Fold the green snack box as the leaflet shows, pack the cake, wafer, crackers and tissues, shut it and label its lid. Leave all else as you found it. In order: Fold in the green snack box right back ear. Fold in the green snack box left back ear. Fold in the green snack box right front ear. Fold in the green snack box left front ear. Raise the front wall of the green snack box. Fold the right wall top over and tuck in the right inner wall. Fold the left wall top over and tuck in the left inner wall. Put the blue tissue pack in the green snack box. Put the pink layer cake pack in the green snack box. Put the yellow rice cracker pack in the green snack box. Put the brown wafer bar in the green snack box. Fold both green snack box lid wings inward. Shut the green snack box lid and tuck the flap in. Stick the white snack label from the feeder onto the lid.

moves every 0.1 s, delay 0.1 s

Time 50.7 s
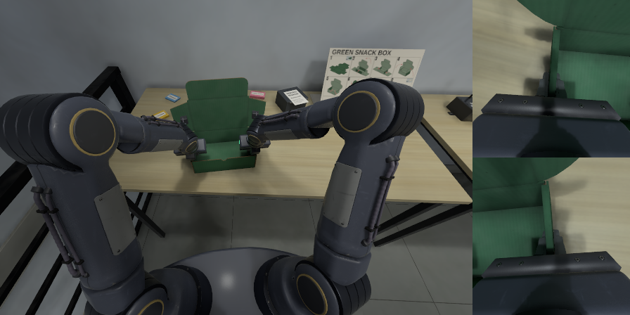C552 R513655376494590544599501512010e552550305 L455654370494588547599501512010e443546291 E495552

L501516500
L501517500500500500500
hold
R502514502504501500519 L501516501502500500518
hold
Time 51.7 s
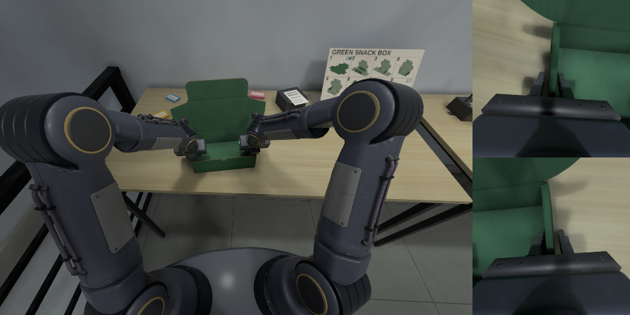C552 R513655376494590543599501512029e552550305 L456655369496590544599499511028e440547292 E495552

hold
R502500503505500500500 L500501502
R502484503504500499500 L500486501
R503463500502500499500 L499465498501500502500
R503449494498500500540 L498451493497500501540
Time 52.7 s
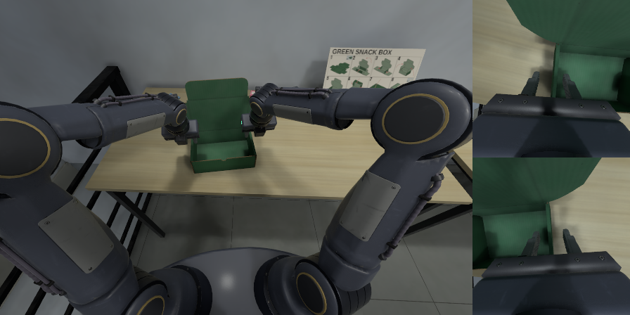C553 R515628373495593537599500512062e560544292 L451630365495593538599500512062e431541276 E495552

R500468498500500500540 L464473496499500500540
R500479499500500500540 L462476496500500500529
R500493499500500500530 L469482496500500500500
L482490498
hold
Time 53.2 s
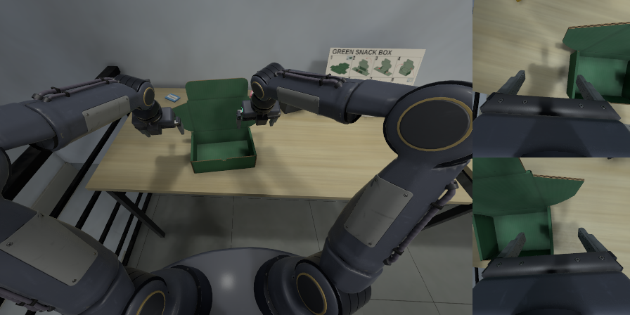C553 R515619373495593537599500512110e562543290 L435619364496593537599500511106e424540269 E495552

hold
L501500499
hold
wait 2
R501501499
hold
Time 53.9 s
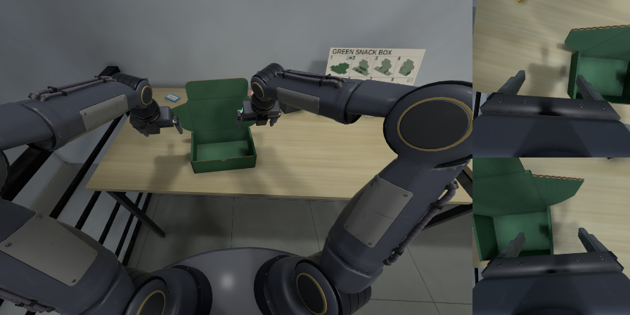C553 R515619373495593537599500512110e561543289 L435619364495593537599500512106e424540269 E495552

hold
hold
R500498499 L500498499
R500494499e501495502 L500494499e499495501
R500488499e501489502 L500488499e499488501
R500483499e500483502 L500483499e500483501
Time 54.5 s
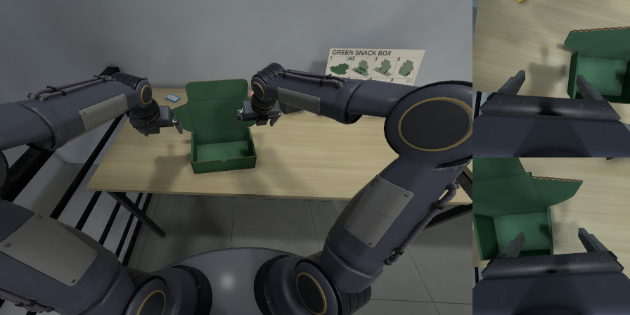C553 R516619373495593537599500512110e562544289 L435619364495593537599500512106e424541269 E495552

R500479498e500481501 L501479499e500480501
R500474499e500479500 L501474499e500479500
R500475499e499480500 L500475499e500480500
R500478499e499480500 L500477499e500480500
R500481499e500481501 L500480499e500481501
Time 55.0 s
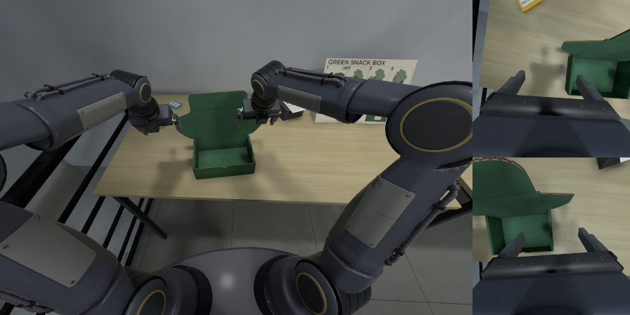C553 R515617373495593537599500512110e562543289 L435617364495593537599500512106e424540268 E495552

R500480499e500481501 L500480499e500480501
R500480499e500480501 L500480499e501480501
R500480499e499480501 L500480499e501480501
R500479499e500480501 L501479499e500480501
R500481499e500481501 L501481499e500481502
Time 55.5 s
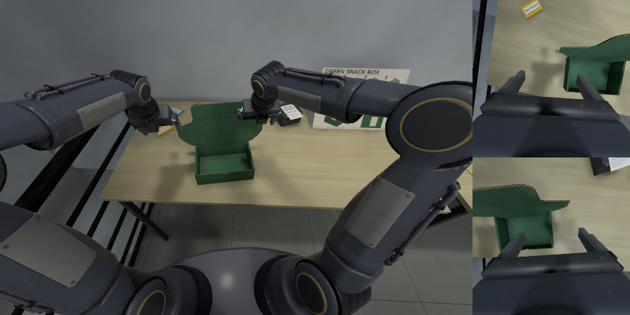C553 R515617373495593537599500512110e562543289 L435617364495593537599500512106e424540268 E495552

R501481499e500481501 L500481499e500481501
R501480499e500481501 L500481499e500481501
R500479499e499481501 L500479499e500481501
R500479499e499480501 L500479499e500480501
R500479499e500479501 L500479499e500479501
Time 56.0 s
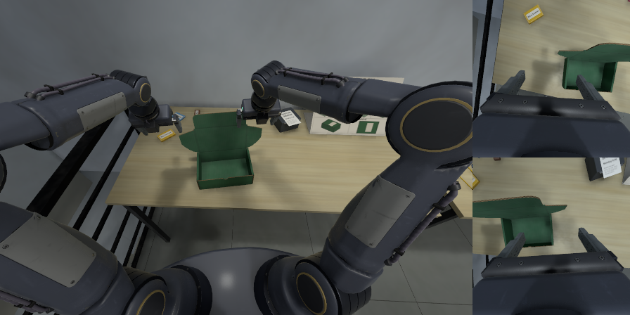C553 R515617373495593537599500512110e562543289 L435617364495593537599500512106e424540268 E495552

R500479499e500479501 L500479499e501479501
R500482499e499480502 L501482499e501480502
R500486499e499481503 L501486499e500481503
R501493499e500489502 L500493499e500489502
L500497499
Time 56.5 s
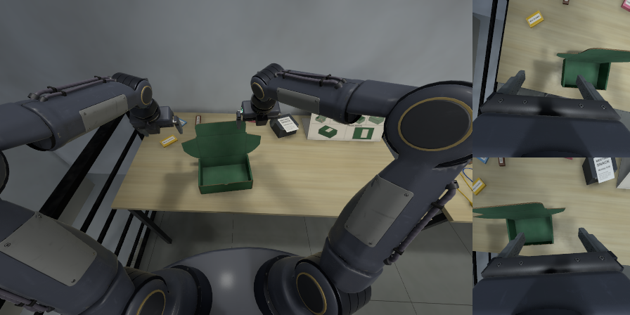C553 R515620373495593537599500512110e562543290 L435619364495593537599500512106e424540269 E495552

hold
hold
hold
hold
B503501499
B511503496
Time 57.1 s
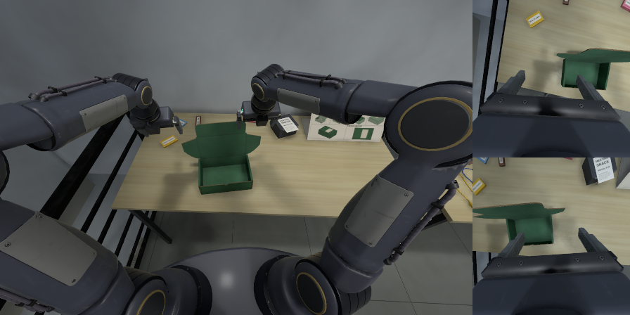C553 R516619373495593537599500512110e562543290 L435619364495593537599500512106e424540269 E495552

B523506492
B536509487
B547512484
B554514481
B558514480
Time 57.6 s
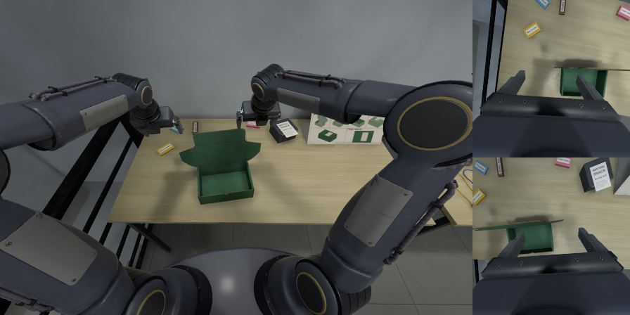C553 R515619373495593537599500512110e561543293 L435619364495593537599501512106e423540273 E495552

B559514480
B557514480
R500499498 B550513482
B543511485
B532508489
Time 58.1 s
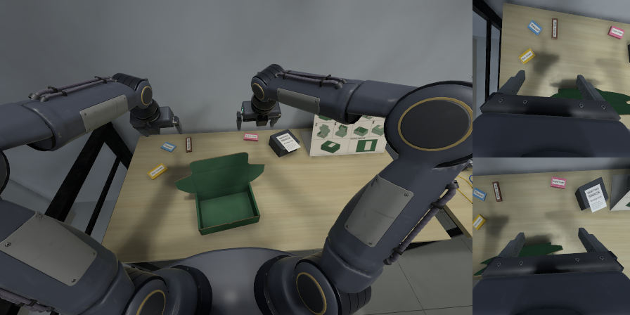C553 R516619373495593537599500512110e562543290 L435619363495593537599500512106e423540270 E495552

B519505493
hold
hold
hold
hold
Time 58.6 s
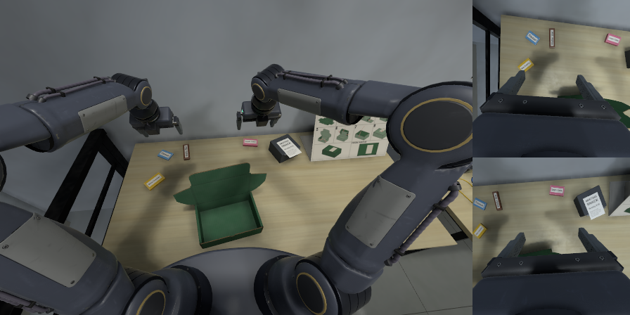C553 R515619373495593537599500512110e562543289 L435619363495593537599500512106e424540269 E495552

hold
hold
hold
R501507504501501500500 L495507503501502500500
R501517512501502500500 L489517508501504500500
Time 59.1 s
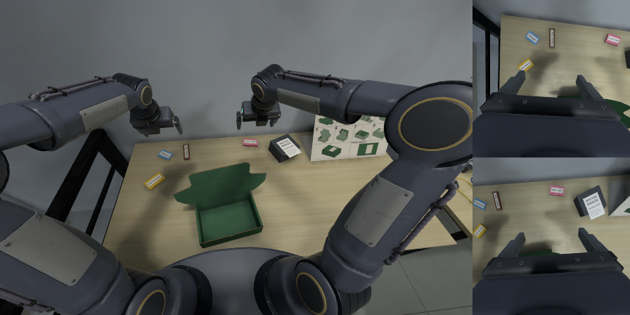C553 R515619373495593537599500512110e561543291 L435619364495593537599500511106e423540270 E495552

R501527520502503500500 L482528514501507500500
R501535526503504500500 L478535518503509499500
R501540528503505500500 L475540520503510499500
R501540529503505500500 L474540520503511500500
R501540529503504500500 L474540520503511500500
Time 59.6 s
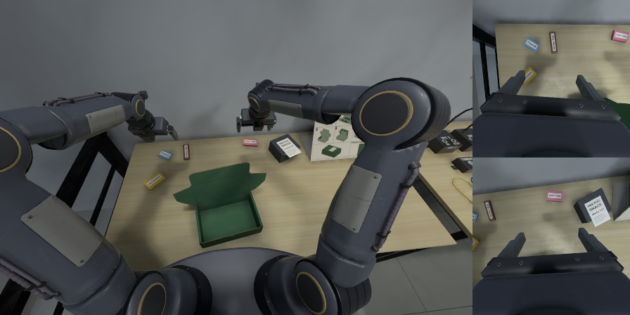C553 R516637386498591541600500505110e555551304 L424637373502592540600499496106e418547282 E495552

R502540529503504500500 L474540520504510499500
R502539529503505500500 L474540520504510499500
R501539529504505500500 L474539520503510500500
R501539528504505500500 L475539520503510500500
R502540529503505500500 L475540520503511499500
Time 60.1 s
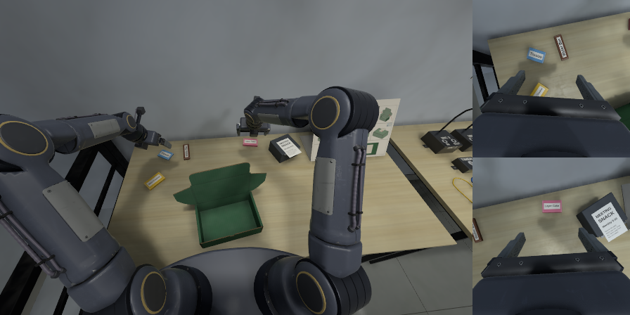C553 R517660403502589546600499496110e545565320 L409660385511589544597499476106e403566295 E495552

R502539529503504500500 L475539520503511499500
R502538527503504500500 L476538519503510500500
R502530521503504500500 L481530515503507500500
R501519514 L488519509502505500500
R501508507502501501500 L495508503
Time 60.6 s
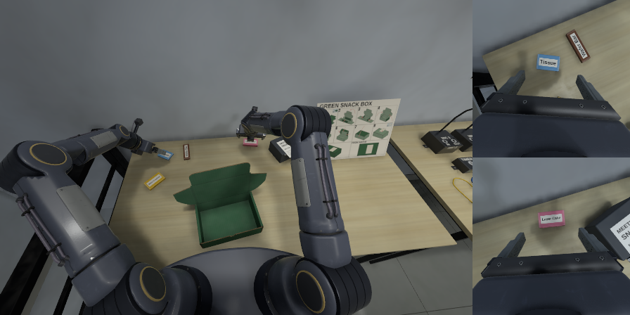C553 R518679416506587549599499488110e539581328 L398679394520587545592499460106e393585301 E495552

hold
L501498500501500500500
hold
hold
L501499499
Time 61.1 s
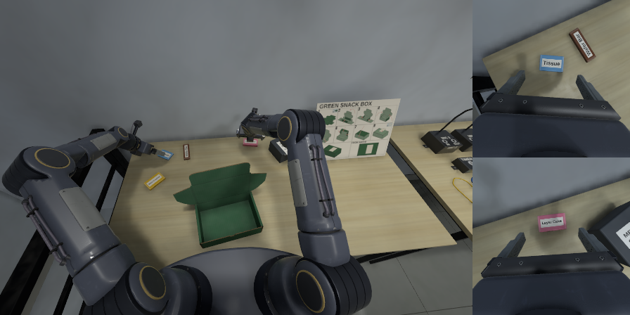C553 R518681418506586550599500487110e538583330 L396681396521586545591500458106e391589302 E495552

hold
hold
R501498499 L502498500
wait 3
R502509504 L503508503500500500493
R503519509500499500500 L506518509
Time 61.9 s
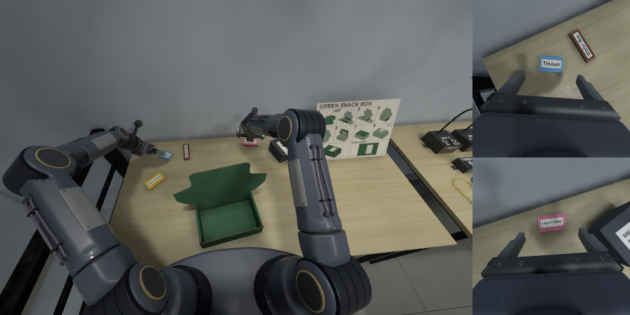C553 R518681418506586550599500488110e538585331 L397681396521586546591500458106e392590303 E495552

R504528513500498500500 L509527514
R504531516500498500491 L509531515
R504530515 L509529514
R502525513 L508524512501500501490
R502517509 L505516508
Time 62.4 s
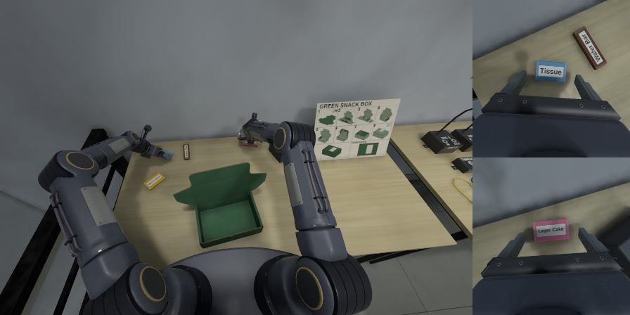C553 R519697426505587549599500490107e539603336 L401697404521587545591500458092e396605311 E495552

R502511505 L503511505500500500500
R501504502 L502504502
hold
hold
R500499498500500500477 L501499499500500500477
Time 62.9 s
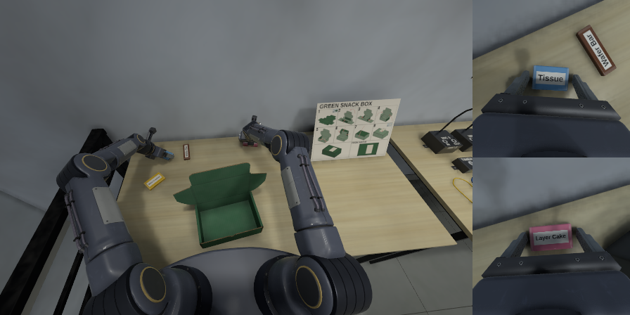C553 R519701429505587550599500490101e538608337 L402701406521587545591500458089e397609313 E495552

hold
hold
hold
hold
hold
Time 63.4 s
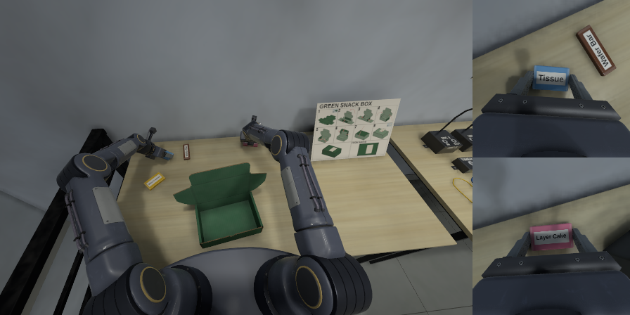C553 R519701429505587550599500490084e538608337 L402701406521587545591500458074e397609313 E495552

R501498499500500500493 L500497499
R501493499500499500504 L500492499
R501484499e506492499 L501484499
R501471499e506483498 L501471499
R501461499e504476496 L501461499
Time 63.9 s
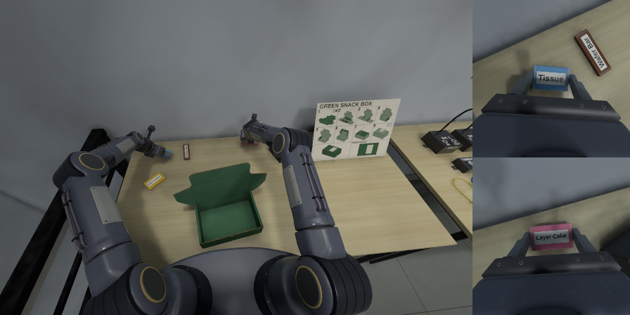C553 R520695429505587550600500491084e540603336 L402694406521587545591500458074e397603312 E495552

R500457498e505475495 L501458498
R500461498e506479494 L500461498
R501476499 L501476499
hold
L501499499
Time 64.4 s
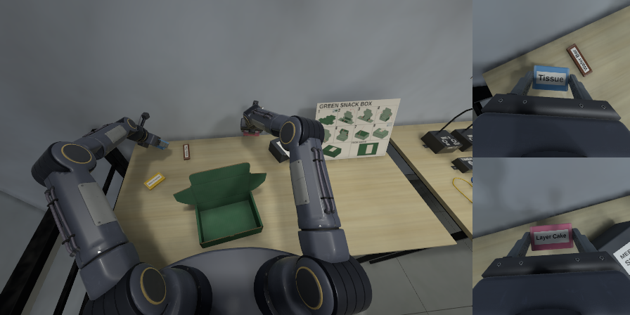C553 R519679429505587549600500491084e542593334 L402679406521587545591500458074e398593309 E495552

L500499499
hold
hold
hold
L500499499
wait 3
R502492490
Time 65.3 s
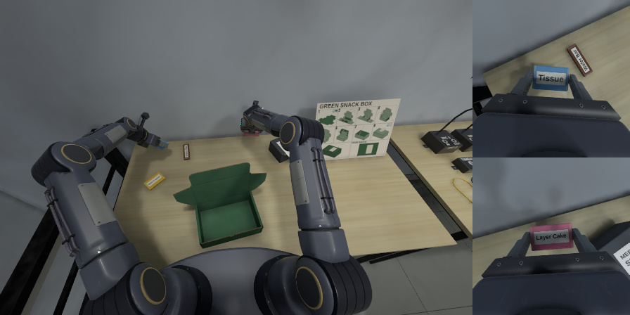C553 R519679429505587550600500491084e542593334 L401679406521587545591500458074e397593309 E495552

R502485480
R503478471
R504476466
R503478469
R502483475500501500500
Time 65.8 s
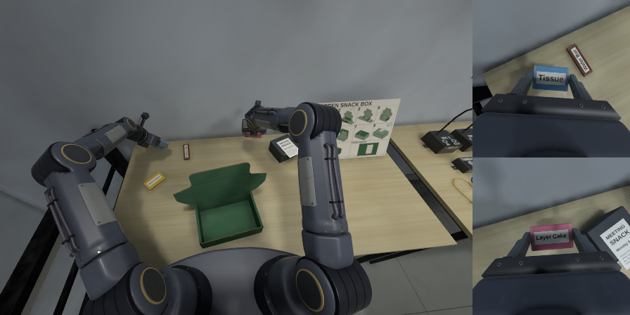C553 R521669414505586550600500491084e544574325 L401679406521587545591500458074e397593309 E495552

R502491487
hold
R501499499
hold
B499500499
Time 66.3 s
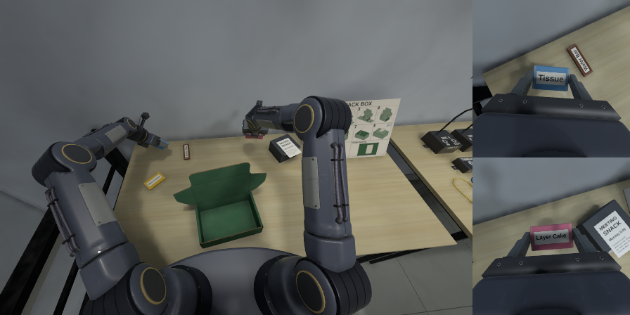C553 R521667411505587550599500490084e544570323 L402679406521587545591500458074e397593309 E495552

B494500489
B485499473
B475498456
B468498446
B467499444
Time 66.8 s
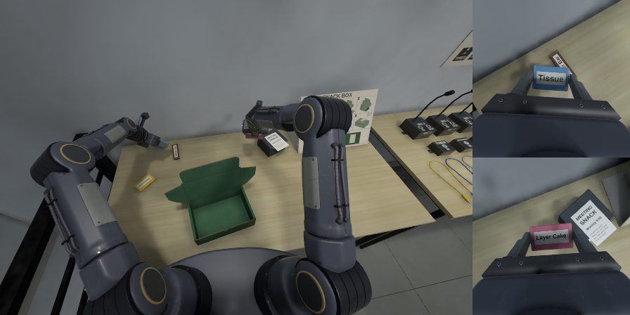C553 R521666411505587550599500490084e544570322 L402679406521587545591500458074e397593309 E495552

B470499450
B477499461
B488499478
hold
hold
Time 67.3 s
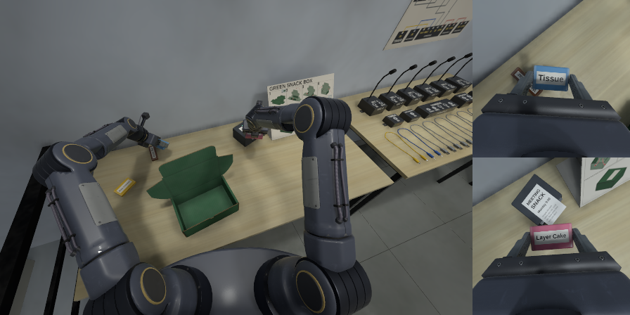C553 R521667412505587550599500490084e544571324 L401679407521587545591500458074e397594310 E495552

hold
hold
hold
hold
hold
R502500487500497500500 L504488496497499501500
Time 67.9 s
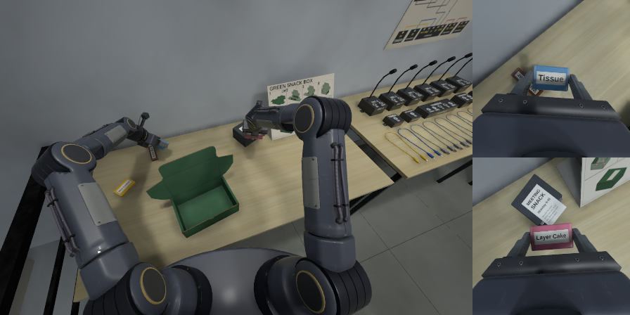C553 R521667411505587550599500490084e544570323 L401679406521587545591500458074e397593309 E495552

R504501474500493500500 L509475493494497502500
R506502461500489500500 L514462491491495503500
R507503453500486500500 L516455489488494504500
R507504448500484500500 L518450488486494505500
R506504446499484500500 L518449488486494505500
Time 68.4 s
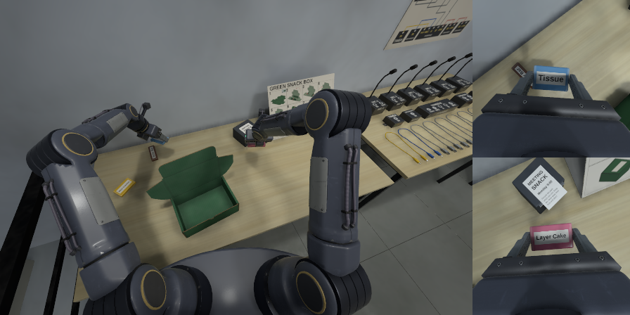C553 R523668396497586550600500505084e547561316 L406665403515593535593498464074e406581309 E495552

R507505447499485500500 L518451487486493504500
R507505448500485500500 L518452486486493504500
R506505447500485500500 L520453481486493505500
R506504448500485500500e480488483 L523455475486493505500
R505503457500488500500e487493489 L526461470489493503500
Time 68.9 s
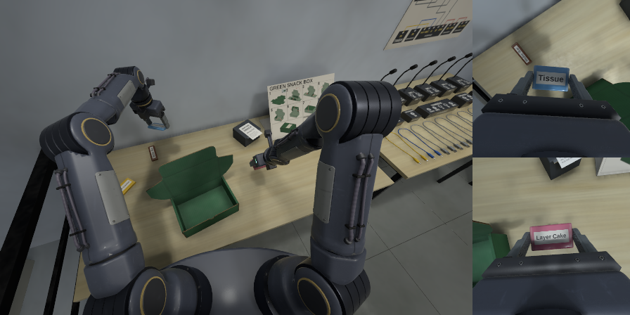C553 R526670367482586547594500535084e544550304 L416638395504599511597499477074e420572311 E495552

R504503469499491500500e495496494 L529468466493493502500
R502502483e499499498 L530476460497493501500
R501500495500499500500e501501500 L530483457499493500500
Re501501501 L531487455500493499500
L531489455500493499500
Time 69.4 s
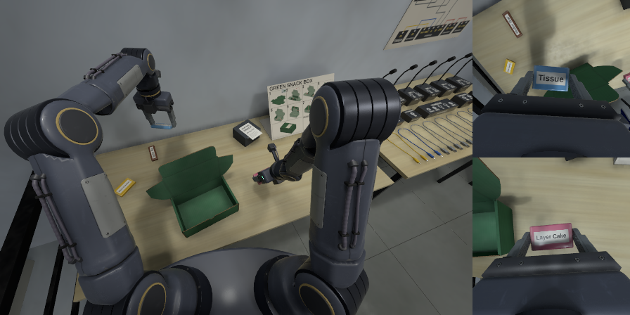C553 R528672354476587544588500548084e540548300 L433622374499600501600501492074e426552294 E495552

L531490454499493499500
L530491453499493500500
L530491454499494500500
L530490454500494500500
L530491455500493499500
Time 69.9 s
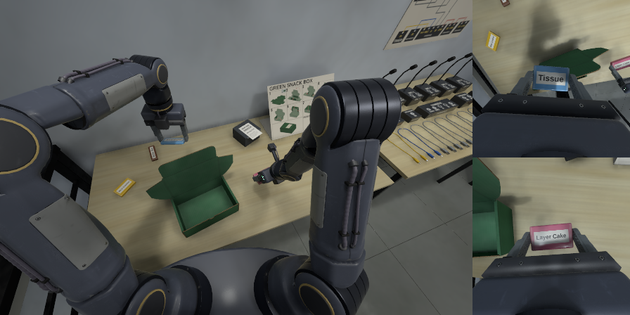C553 R528672354476587544588500547084e540548300 L449617350499600500600500505074e426541274 E495552

L530492455499493499500
L529497454499493500500
L527505456500492500500
L521518463504491501500
L512531473509491503500
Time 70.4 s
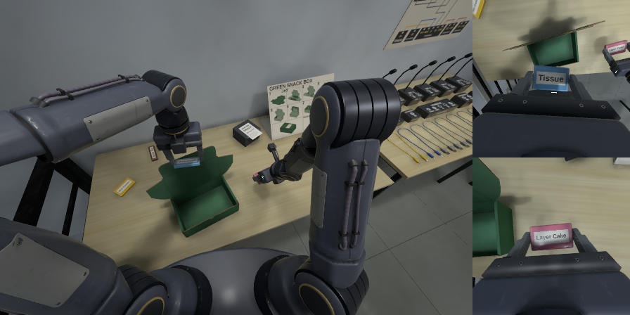C553 R528672354476587544588500547084e540548300 L464617326499600502598500519074e425537260 E495552

L503543486512492504500
L496549496513493504500
L492551502512493504500
L490552504512493505500
L490551504512493505500
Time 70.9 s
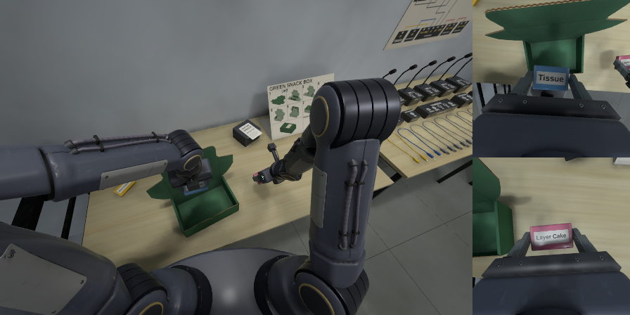C553 R528672354476587544588500547084e540548300 L463643322489597522594502534074e430537265 E495552

L490549503512494504500
L491542503511495503500
L492537503509495503500
L493534502508496503500
L493530502507496503500
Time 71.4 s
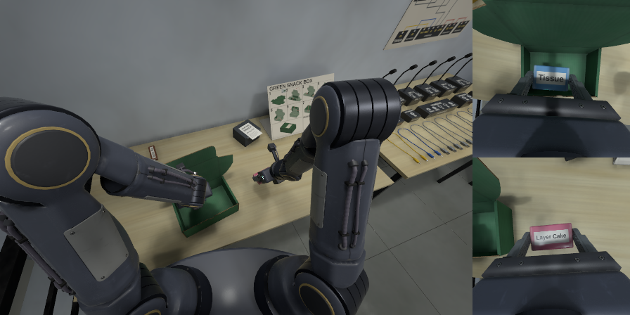C553 R528672354476587544588500547084e540548300 L459665324481591538590501544074e449540279 E495552

L495524501506497502500
L498513501504498500500
L499504500
hold
hold
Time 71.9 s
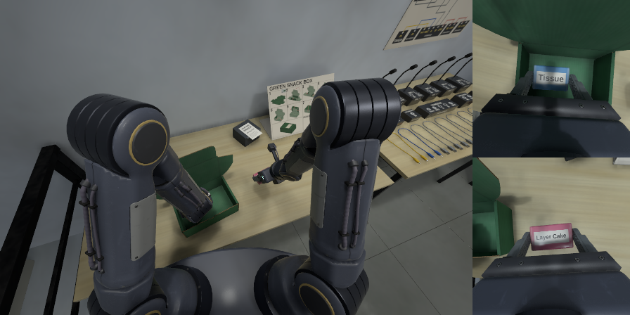C553 R528672354476587544588500547084e540548300 L457676324476587544588500548074e461548290 E495552

hold
hold
R499500498
L499499500
hold
hold
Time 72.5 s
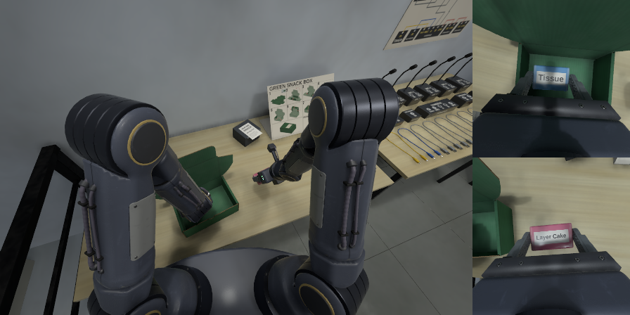C553 R527672354476587544588500547084e539548300 L457676325476587544588500548074e460548290 E495552

L500502500
L498513503
L495525506e490525536
L494533507e480535546
L494536507e476541546
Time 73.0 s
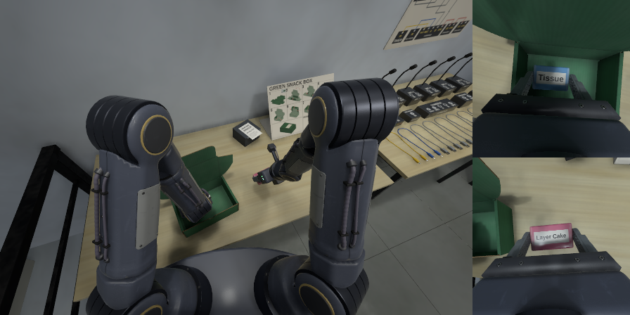C553 R527672354476587544588500547084e539548300 L455686327476587544588500548074e456558303 E495552

L497534504e477541539
L499531501e478540532
L500521499e484530521
L500512499500501500511e489518512
R500500499 L500506499e494509506
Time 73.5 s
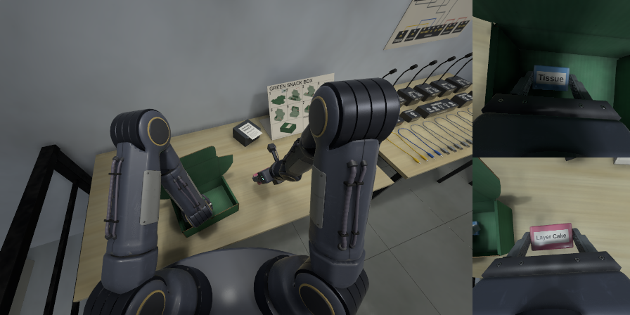C553 R527672354476587544588500547084e539548300 L454699328476587544588500548074e448574317 E495552

L500501499500500500500
L500499499
R500499499
hold
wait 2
R491500495 L501487497e489491494
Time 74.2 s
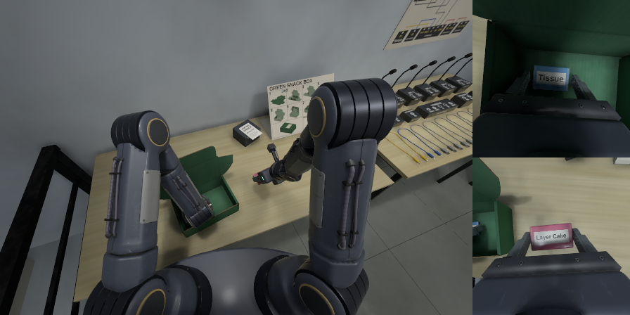C553 R527672354476587544588500547084e539548300 L454700329476587544588500547085e446576319 E495552

R480500491 L503473495e476481487
R468500485 L502461493e475469477
R459501481 L501454493
R454502479 L496451490496502499500
R454502479 L490453487492505498500
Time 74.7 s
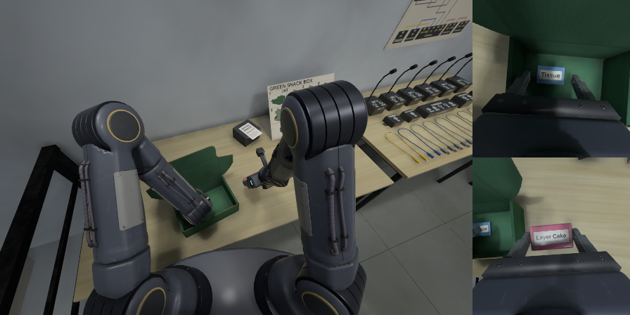C553 R514673348476587544588500547084e525548296 L455685326476587544588500547085e437563308 E495552

R458502481500499500500 L486459486490506497500
R462501483 L484465487489507496500
R465501485 L484470487489507496500
R465501484 L483469487488507496500
R466501484 L482469486488507496500
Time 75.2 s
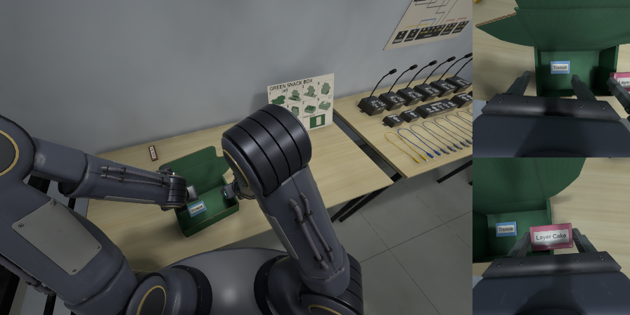C553 R490674338476587544588500548084e504551282 L447661319487595528593502536085e419541269 E495552

R462501483 L479469487487508495500
R459502481 L476470487485509495500
R457502481 L472474489486510496500
R456502481 L467480492488511496500
R461501483 L458488497492511498500
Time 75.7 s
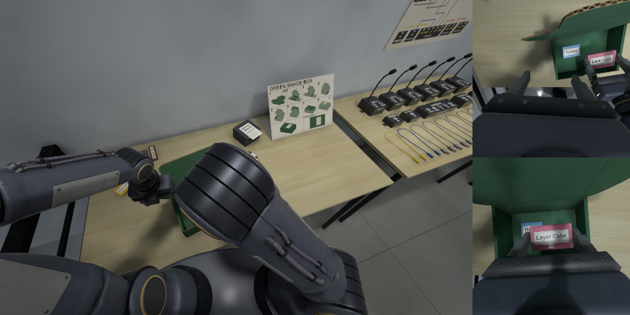C553 R470675330476587544588500548084e494554271 L435647313497600508598501521085e416539252 E495552

R472500487 L451496503496512499500
R484500492 L449504507499512500500
L450511510500511501500
R500499499 L452516514500510501500
L453518517500510501500
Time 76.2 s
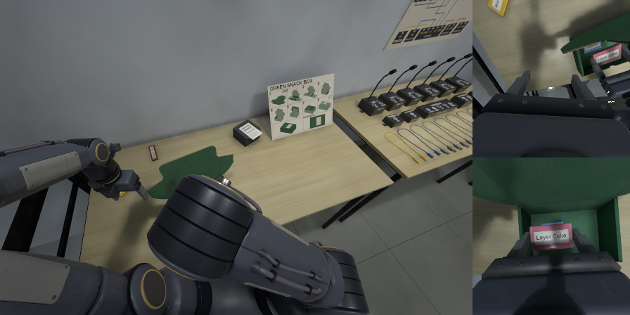C553 R457676324476587544588500548084e489557264 L406647316501600500600499498085e412542256 E495552

L454520521500511501500e476517529
L459522525500511501500
L462524529501511501500
L466525532501511501500
L471526534501510501500
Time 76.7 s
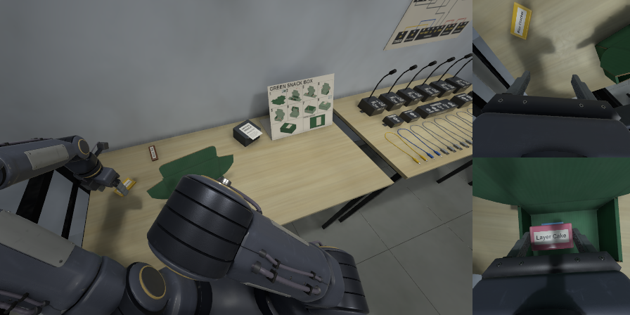C553 R457676324476587544588500548084e489557264 L383660330501600500598499478085e399554273 E495552

L473527538500510501500
L474527539500510501500
L476527538501510501500
L479525534501509501500
L484519527501507501500
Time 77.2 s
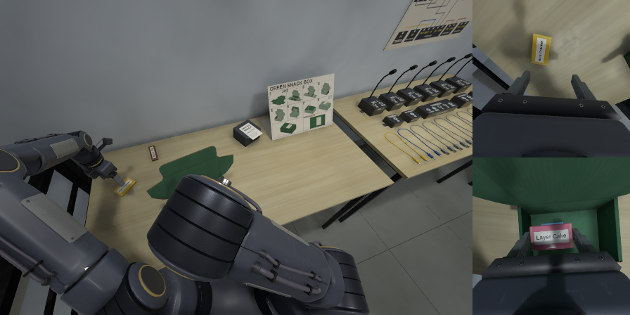C553 R457676324476587544588500548084e489557264 L367675350501600499592499460085e390575290 E495552

L490511517501505501500
L497503507
hold
hold
hold
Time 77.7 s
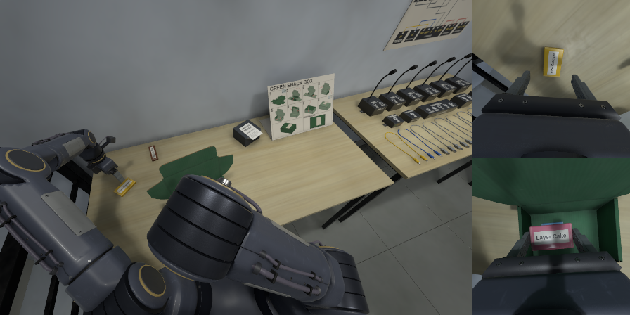C553 R457676324476587544588500548084e489557264 L363679356500600500589500455085e389580294 E495552

hold
hold
R502499500 L502498500
hold
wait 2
R499510504 L502510498500500500495
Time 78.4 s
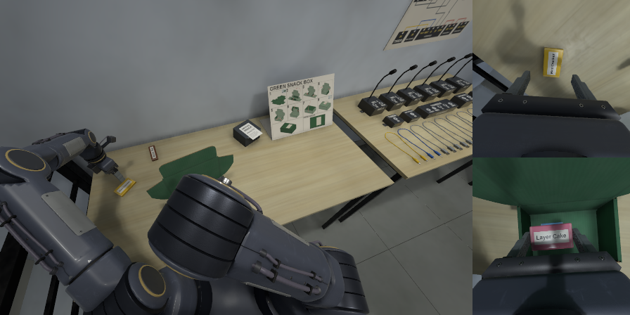C553 R457676324476587544588500548084e489557264 L364679357500600500589500455085e389580294 E495552

R496521508 L502522498
R495529509 L502532498500501500500
R496531508 L502536498
R499529504 L502532497500501500488
R501525500 L501527498
